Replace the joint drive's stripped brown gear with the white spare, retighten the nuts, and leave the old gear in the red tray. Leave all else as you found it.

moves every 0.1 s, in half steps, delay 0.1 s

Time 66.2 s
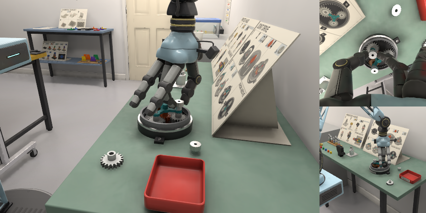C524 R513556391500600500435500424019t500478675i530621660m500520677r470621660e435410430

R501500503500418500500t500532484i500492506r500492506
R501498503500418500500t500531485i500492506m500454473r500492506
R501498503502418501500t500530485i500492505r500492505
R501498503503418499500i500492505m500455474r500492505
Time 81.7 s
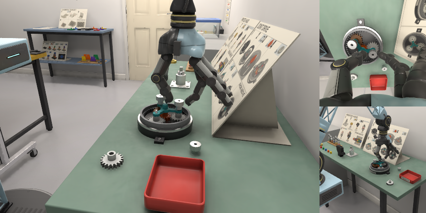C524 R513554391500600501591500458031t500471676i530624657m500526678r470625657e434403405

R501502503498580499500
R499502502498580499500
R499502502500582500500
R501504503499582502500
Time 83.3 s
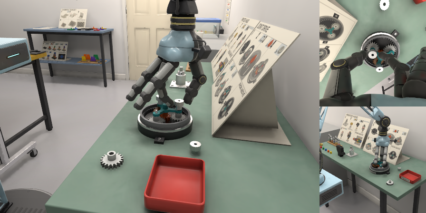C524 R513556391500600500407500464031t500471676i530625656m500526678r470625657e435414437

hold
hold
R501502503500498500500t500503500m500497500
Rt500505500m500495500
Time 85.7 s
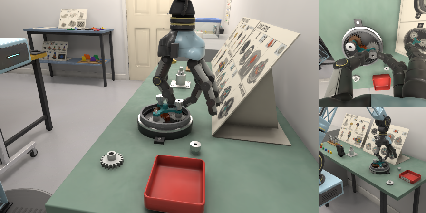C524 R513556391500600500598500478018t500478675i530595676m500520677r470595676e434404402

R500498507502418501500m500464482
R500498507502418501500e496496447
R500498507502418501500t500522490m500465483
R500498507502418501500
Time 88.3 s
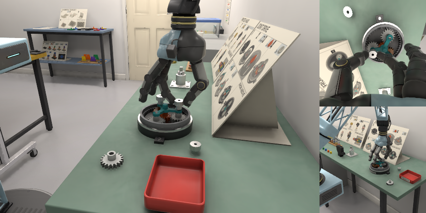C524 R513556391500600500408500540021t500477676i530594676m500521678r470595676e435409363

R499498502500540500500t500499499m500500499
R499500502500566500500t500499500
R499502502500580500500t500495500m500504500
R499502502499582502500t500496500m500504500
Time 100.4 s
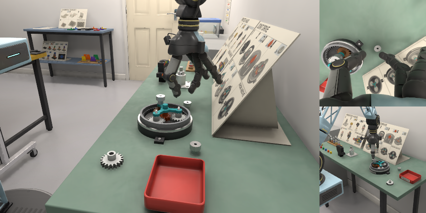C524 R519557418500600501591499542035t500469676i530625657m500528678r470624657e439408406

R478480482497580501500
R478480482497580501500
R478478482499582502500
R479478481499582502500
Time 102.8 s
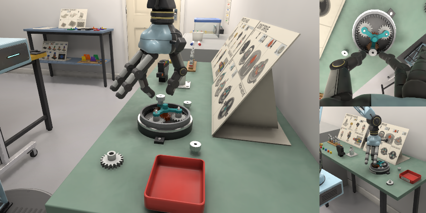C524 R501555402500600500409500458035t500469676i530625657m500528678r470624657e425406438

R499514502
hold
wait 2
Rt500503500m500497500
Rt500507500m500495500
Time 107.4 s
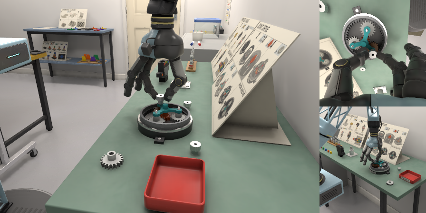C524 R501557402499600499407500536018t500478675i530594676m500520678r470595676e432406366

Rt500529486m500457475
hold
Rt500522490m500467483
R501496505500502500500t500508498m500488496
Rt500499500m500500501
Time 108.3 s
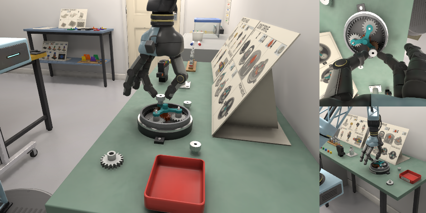C524 R501555402500600500408500540022t500476675i530594676m500522678r470595676e431405366

R501500503499580502500t500496500m500504499
R501502503500582500500i500510496m500504500r500509495
R500502500500582500500t500497501i500514493r500517490
R499502502499582502500i500519488r500520488
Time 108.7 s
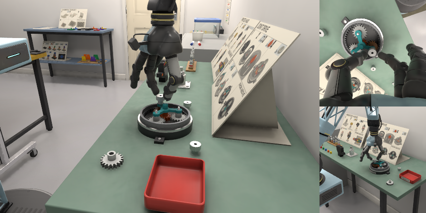C524 R501554402500600500446500584029t500473675i530601673m500525677r470601673e430402373

R499504502499582502500i500517488r500517489
R499504502499582502500i500513490r500511492
R499502502500580500500i500508494r500506495
R501502503498580499500i500505496r500504496
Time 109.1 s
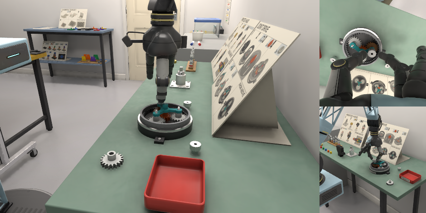C524 R501554402500600501511499599031t500472676i530621660m500526678r470622659e429400383

R501502503497582501500
R499502502499582502500i500502499r500502498
R499502502500580500500r500503497
R499502502500580500500r500503497
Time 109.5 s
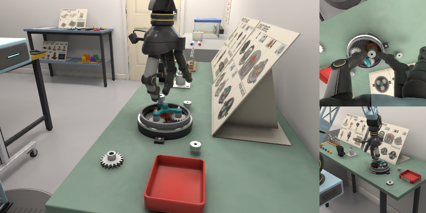C524 R501554402500600501566499575031t500472676i530625657m500526678r470621660e428398391

R501502503499582502500r500505496
R501504503497582501500r500503497
R501504503497580501500r500504496
R498502503500580500500
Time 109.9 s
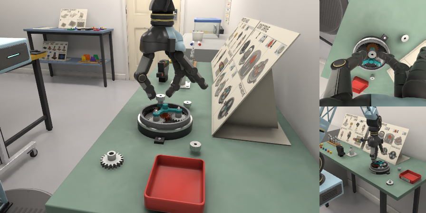C524 R501555402500600500595500531031t500472676i530625657m500526678r470623658e428398397

R500502500500582500500r500501499
R500502500498582499500
R501504503497580501500
R500504504499580502500
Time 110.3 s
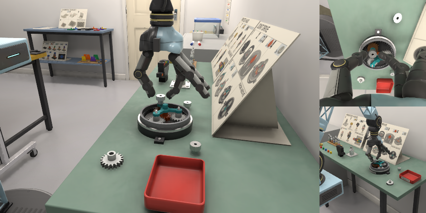C524 R501554402500600500593500464031t500472676i530625657m500526678r470625657e427398406

R501502503500582500500
R501502503498582499500
R499502502498580499500
R501502503497580501500
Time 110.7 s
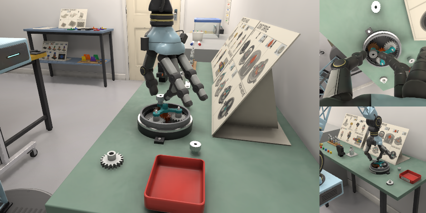C524 R501555402500600500556500417031t500472676i530625657m500526678r470625657e426399413

R499502502497582501500
R501502503500582500500
R499504502500580500500
R500502500498580499500
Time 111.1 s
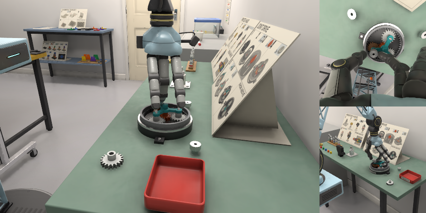C524 R501554402500600501498501400031t500472676i530625657m500526678r470625657e426400421

R501502503497582501500
R501502503497582501500
R502504501498580499500
R499504502498580499500
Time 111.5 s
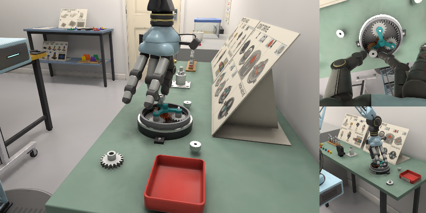C524 R501554402500600500441500419031t500472676i530625657m500526678r470625657e425402430

R499508502500582500500
R501512503499576502500
R501512503499546502500
R501506503498516499500
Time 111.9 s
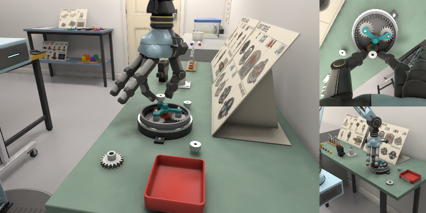C524 R501556402500600500409500458031t500472676i530625657m500526678r470625657e426406437

R500502500
hold
Rt500502500m500499500
Rt500505500m500496500
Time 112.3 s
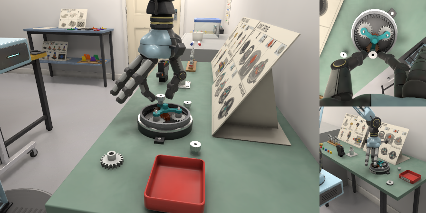C524 R501556402500600500409500459030t500472676i530625657m500526678r470625657e426406437

R499502502500498500500
R501502503500496500500t500505500m500496500
R501502503500488500500t500503499m500495499
R501502503500462500500t500518493i500497503m500473489r500495504
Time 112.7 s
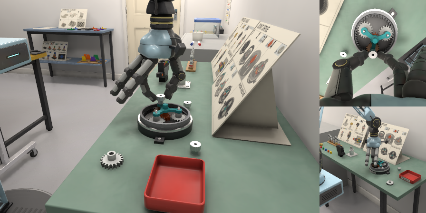C524 R501556402500600500410500456023t500476676i530625657m500523678r470625657e426406437

R500502500502434501500t500530485i500493506m500454474r500493506
R502500501502420501500t500533482i500492506m500451469r500493506
R502500501500418500500t500531485i500492506m500454473r500492506
R501500503500418500500t500528487i500492506m500457476r500492506
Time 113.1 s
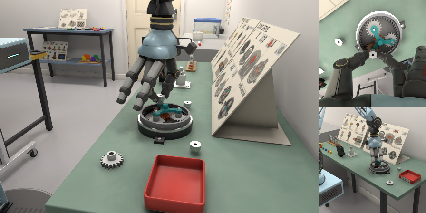C524 R500556402500600500447500415018t500479674i530616664m500520677r470617663e427403429

R502500504500418500500t500527488i500492505m500459478r500492506
R502500504503418499500t500526488i500492505m500460478r500492505
R502500504503418499500t500525489i500492505m500461479r500492505
R502500504503418499500t500524489i500492505m500462480r500492505
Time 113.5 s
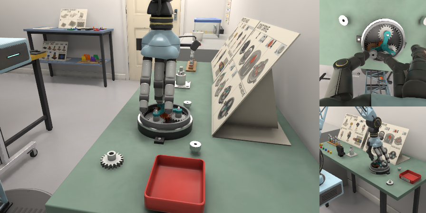C524 R500556402500600500505500400018t500479675i530607670m500520677r470607670e427401421

R504500505500418500500t500523490i500492505m500463481r500492505
R504500505500418500500i500492504r500492504
R504500505503418499500t500522490m500464482
R503500506503418499500
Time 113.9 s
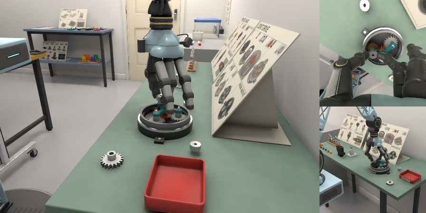C524 R500556401500600500561499421018t500479675i530598675m500520677r470598675e427399413

R503500506502418501500t500522491i500497501m500465483r500497501
R503500506502418501500
R503498506502418501500t500521491i500498501m500466483r500498501
R502498508502420501500
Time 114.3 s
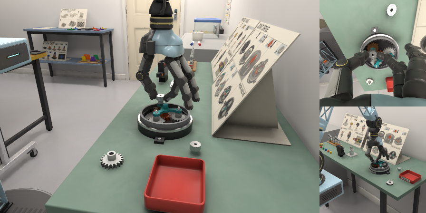C524 R501556401500600500595500470018t500478675i530595676m500520677r470595676e428399405

R502500508502420501500t500521491m500468484
R502500508503418499500
R502500508501418498500
R501498510500418500500
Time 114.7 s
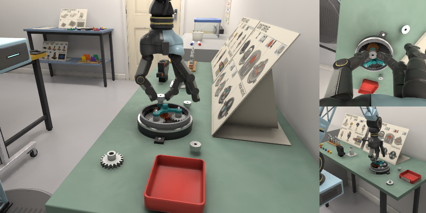C524 R501556401501600500595499530018t500478675i530595676m500520677r470595676e428399397

R501498510502418501500
R499500509502418501500
R500500507500418500500t500521491m500470486
R500500507500418500500
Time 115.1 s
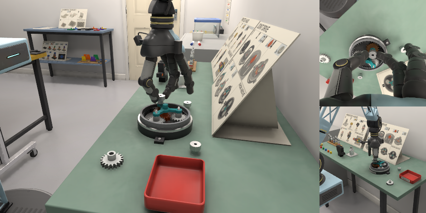C524 R501556401500600500567500574018t500478675i530595676m500519677r470595676e429399391

R500498507502418501500
R500498507502418501500
R500500507500418500500m500471486
R500498507500418500500
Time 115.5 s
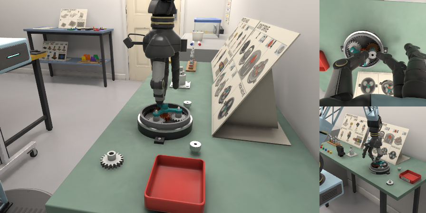C524 R501556402500600500512500599018t500477675i530595676m500519677r470595676e430400383

R499498506500418500500
R499498506500418500500
R500498507500418500500
R501498505500420500500
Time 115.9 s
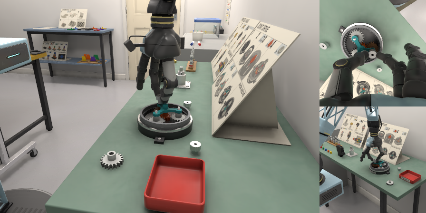C524 R501556402499600499446500584018t500477675i530595676m500519677r470595676e431403374

R501498505503420499500
R501498505503418499500
R501498505500424500500m500472487
R501498505498452499500
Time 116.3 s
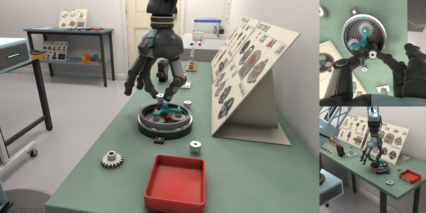C524 R501556402499600500409500541019t500478675i530595676m500520677r470595676e432406365

R501498505500482500500t500520492
Rt500519492m500472487
Rt500518493m500474488
Rt500513495m500480492
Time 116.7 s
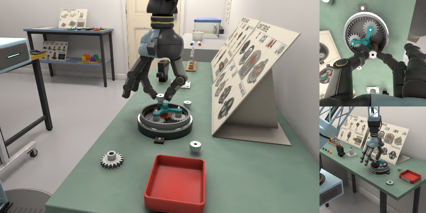C524 R501556402499600500405499533019t500478675i530595676m500520678r470595676e432406364

Rt500505499m500493498
R501496505501504498500t500499500m500499500
R501496505500506500500m500500499
R500496504500512500500m500500499
R501498503500540500500t500499499m500500499
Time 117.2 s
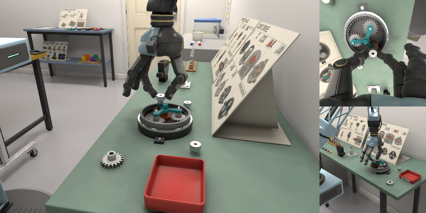C524 R501555402500600500407500537023t500476676i530595676m500522678r470595676e431406364

R499498502500568500500t500497500m500502500
R499500502499580502500t500496500m500503500
R499502502499582502500i500510495r500510495
R499504502499582502500t500497500i500519490m500503500r500517491
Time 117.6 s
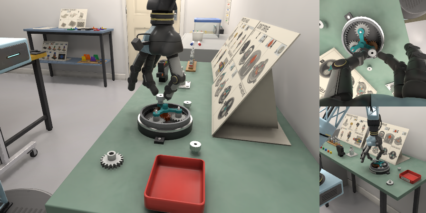C524 R501554402500600500439500580028t500473676i530596676m500525678r470596676e430402372

R501502503500582500500i500520488r500520488
R501502503500582500500i500516489r500516489
R499502502499582502500i500510492r500514490
R499504502499580502500i500509492r500510492
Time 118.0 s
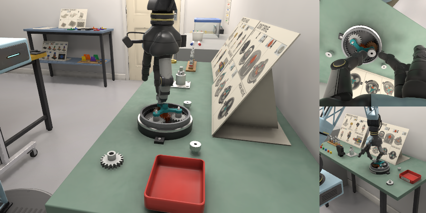C524 R501554402500600501496499600031t500472676i530618663m500526678r470618662e429400380

R501502503497580501500i500507494
R499502502497582501500
R501502503500582500500
R501504503500580500500r500501499
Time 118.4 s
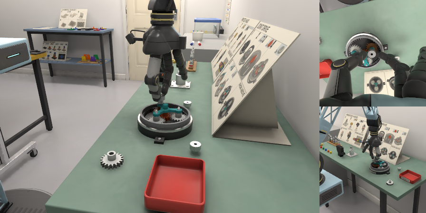C524 R501554402500600501554500584031t500472676i530625657m500526678r470624658e428399388

R500504500500580500500
R499502502497582501500
R499502502497582501500
R500502504500580500500
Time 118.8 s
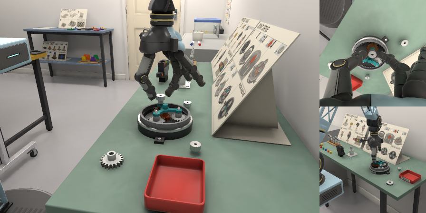C524 R501554402500600500593500538031t500472676i530625657m500526678r470625657e428398396

R501504503500580500500
R501502503500582500500
R501502503497582501500
R499502502497580501500
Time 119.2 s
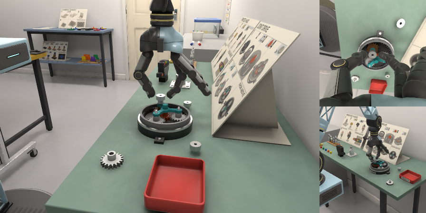C524 R501554402500600500598500478031t500472676i530625657m500526678r470625657e427398403

R499504502500580500500
R501504503500580500500
R501502503498582499500
R501502503497582501500
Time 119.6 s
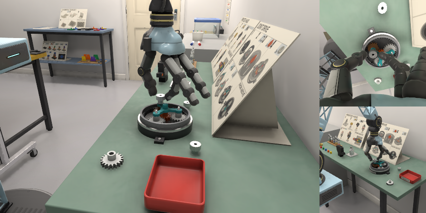C524 R501554402500600501568500426031t500472676i530625657m500526678r470625657e426398410

R499502502497580501500
R501502503500580500500
R501502503500582500500
R499502502497582501500
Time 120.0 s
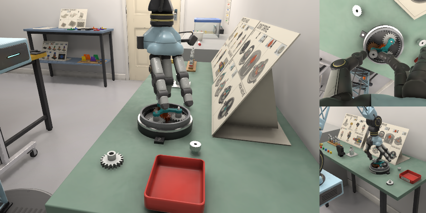C524 R501554402500600501521501402031t500472676i530625657m500526678r470625657e426399416

R501504503497580501500
R501504503498580499500
R500502500498582499500
R499502502500582500500
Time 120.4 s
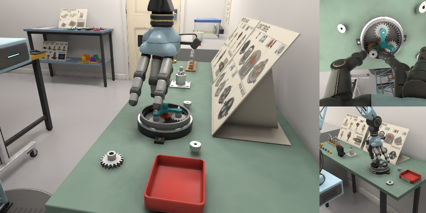C524 R501554402500600500454500411031t500472676i530625657m500526678r470625657e426401426

R500504504500580500500
R501508503497580501500
R501510503497576501500
R501510503498548499500
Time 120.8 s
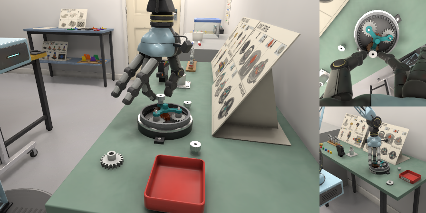C524 R501555402500600500412500452031t500472676i530625657m500526678r470625657e426405435

R500506500500516500500
hold
hold
Rt500501500m500499500
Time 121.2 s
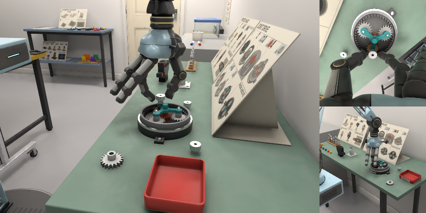C524 R501556402500600500409500459031t500472676i530625657m500526678r470625657e426405436

R501500503500498500500t500504500m500496500
R501502503500496500500
R501502503500488500500t500504500m500496500
R499502502500462500500t500504500m500496500
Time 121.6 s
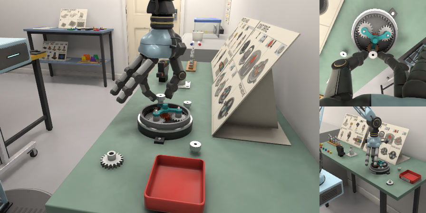C524 R501556402500600500411500455025t500475675i530625657m500523678r470625657e426405435

R501502503500434500500t500510497i500497502m500484495r500497502
R502500501500420500500t500524489i500493506m500462481r500493506
R501502503500418500500t500536480i500493506m500448465r500493506
R501500503500418500500t500531484i500492506m500452470r500492506
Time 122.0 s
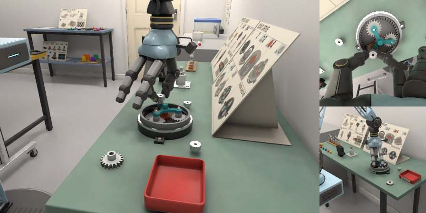C524 R501556402500600500447500415018t500479674i530620661m500520677r470619661e426403428

R501500503500418500500t500530486i500492506m500454473r500492506
R502500504503418499500t500529486i500492506m500455474r500492506
R502498504503418499500t500528487i500492505m500455475r500492505
R502498504502418501500t500527487i500492505m500456475r500492505
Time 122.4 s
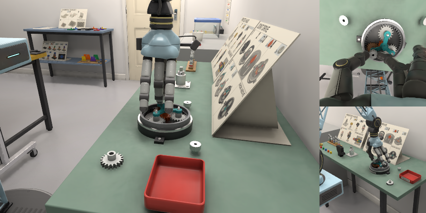C524 R500556402500600500505500400018t500479674i530610668m500520677r470610668e427400420

R502498504500420500500i500492505m500457476r500492505
R504500505503420499500t500526488i500492505r500492505
R504498505503418499500i500492504m500458477r500492504
R504498505502418501500i500494503r500493503
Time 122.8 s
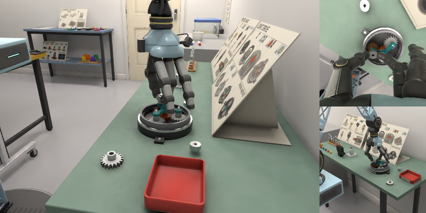C524 R500556402500600500561500421018t500479674i530601674m500520677r470601674e427399412

R503500506500418500500t500525488i500495502m500459478r500495502
R503498506503418499500t500525489i500496502m500460479r500497502
R503498506503418499500
R502500508502418501500m500461479r500498501
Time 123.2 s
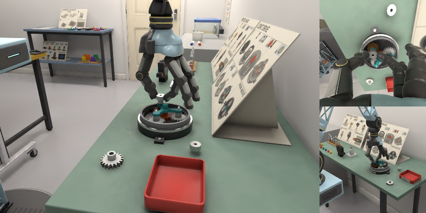C524 R500556401501600500593499463018t500479675i530596676m500520677r470596676e428399406

R502498508502418501500t500524489m500462480
R502498508502420501500m500463481
R502498508500420500500
R501498510500418500500
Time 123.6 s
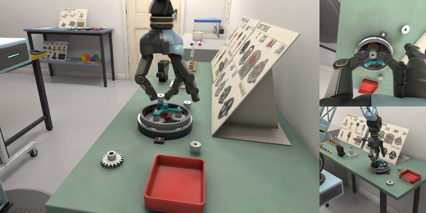C524 R501556401500600500596500530018t500478675i530595676m500520677r470594677e428399396

R501498510502418501500t500523490m500464482
R502498508502418501500
R499498509500418500500t500523490m500466483
R499498509500418500500t500523490m500467484
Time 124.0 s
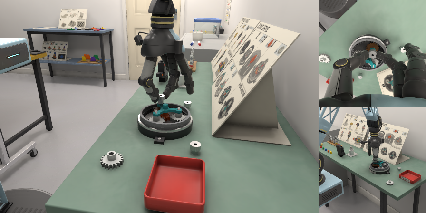C524 R501556401500600500561500579018t500478675i530595676m500519677r470594677e429399389

R499500509502418501500t500522491m500469485
R500500507502418501500t500521491m500470486
R499498506500418500500m500471486
R499498506500418500500t500520492m500472487
